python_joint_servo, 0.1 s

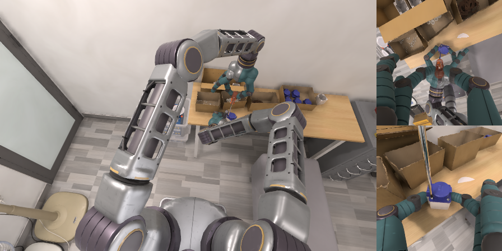R joints 20 90 23 96 25 -87 51, 803 -197 35, 72 -48 -50, -54 -84 3, 57, tips 0 -45 223, 37 134 229, 0 40 224, -37 125 232. L joints -19 70 13 57 -35 65 109, 806 -175 294, 2 1 -100, -39 -92 -2, 19, tips 0 26 231, 37 -125 233, 0 -21 233, -37 -124 232. Torso joints 231. Camera 46 6 1167, 51 6 -86, 12 -99 0
right.servo_j([0.347, 1.564, 0.403, 1.668, 0.443, -1.510, 0.898])
right.gripper.move(0.057)
right.move_thumb(0.000, -0.045, 0.223)
right.move_index(0.037, 0.134, 0.229)
right.move_middle(0.000, 0.040, 0.224)
right.move_ring(-0.037, 0.125, 0.232)
left.servo_j([-0.337, 1.227, 0.223, 1.002, -0.609, 1.135, 1.910])
left.gripper.move(0.019)
left.move_thumb(0.000, 0.026, 0.231)
left.move_index(0.037, -0.125, 0.233)
left.move_middle(0.000, -0.021, 0.233)
left.move_ring(-0.037, -0.124, 0.232)
torso.move(0.231)

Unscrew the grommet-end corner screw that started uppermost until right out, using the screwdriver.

right.servo_j([0.347, 1.564, 0.403, 1.668, 0.445, -1.510, 0.896])
right.gripper.move(0.042)
right.move_thumb(0.000, -0.030, 0.218)
right.move_index(0.037, 0.142, 0.224)
right.move_middle(0.000, 0.017, 0.216)
right.move_ring(-0.037, 0.124, 0.232)
left.servo_j([-0.370, 1.230, 0.156, 0.992, -0.544, 1.128, 2.197])
left.gripper.move(0.004)
left.move_thumb(0.000, 0.009, 0.225)
left.move_index(0.037, -0.124, 0.233)
left.move_middle(0.000, 0.006, 0.222)
